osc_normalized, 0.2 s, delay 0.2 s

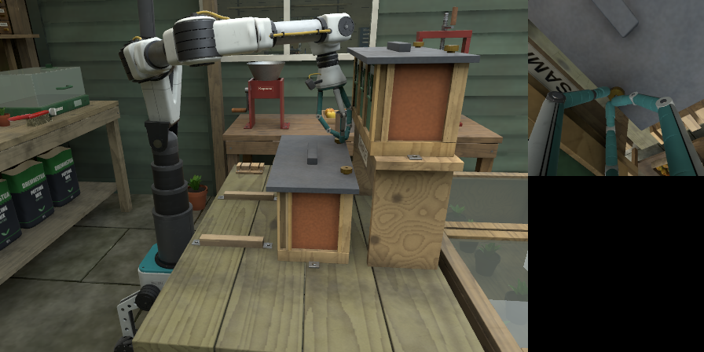R 636 -291 209, 19 -5 -98, -26 96 -10, 13, tips 0 -17 201, -5 1 193, -17 -1 199. Base. Camera 525 -1364 500, -10 93 -36, 100 9 -2

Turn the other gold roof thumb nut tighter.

[0.014, -0.007, 0.028, -0.001, -0.015, -0.006, 0.71, 0.000, 0.010, -0.005, 0.042, 0.011, 0.010, 0.020, 0.034, -0.001, 0.000, 0.000, 0.000]
